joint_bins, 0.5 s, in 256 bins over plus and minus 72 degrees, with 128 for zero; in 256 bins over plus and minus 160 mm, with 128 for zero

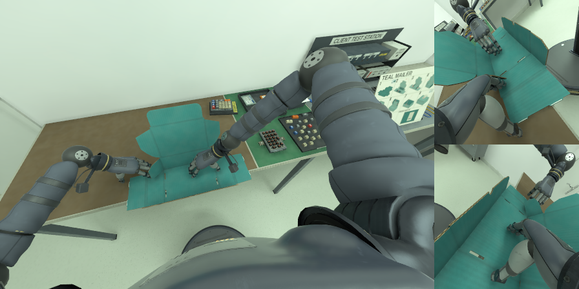R joints 99 22 -145 106 -3 3 81, 409 -42 817, 1 3 -100, 2 100 3, 96, tips 15 -11 122, 21 106 124, 4 107 125, -13 107 122, -28 104 103. L joints 26 49 -34 95 86 -77 -68, 453 251 828, 1 4 -100, 0 100 4, 96, tips 15 12 123, 21 -106 124, 4 -106 125, -13 -107 122, -28 -104 102. Torso joints 723. Base. Head -15 54. Camera 117 -20 1425, 57 -15 -81, -26 -97 0

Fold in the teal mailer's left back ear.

128 128 128 128 128 128 128 255 128 128 128 128 128 128 128 127 129 128 128 128 128 128 128 128 117 119 144 113 131 151 255 128 128 128 128 128 128 128 128 128 128 128 128 128 128 128 128 128 128 128 128 128
